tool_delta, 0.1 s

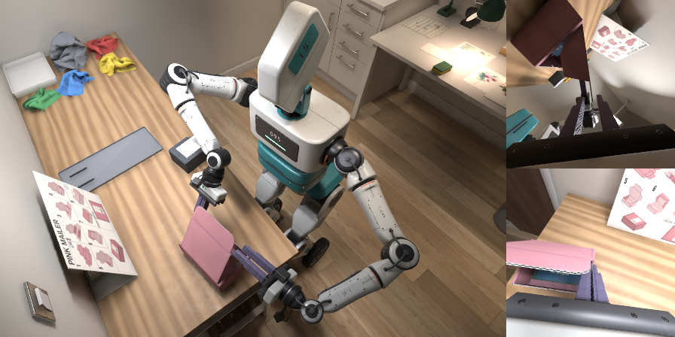R -228 1013 514, -38 83 -41, -72 1 69, 2. L -59 940 367, -74 0 67, -56 -55 -62, 30. Base. Camera 1157, -2 81 59, 100 3 0

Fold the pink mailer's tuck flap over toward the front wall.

R498501502500498500498 L500500506501499500500
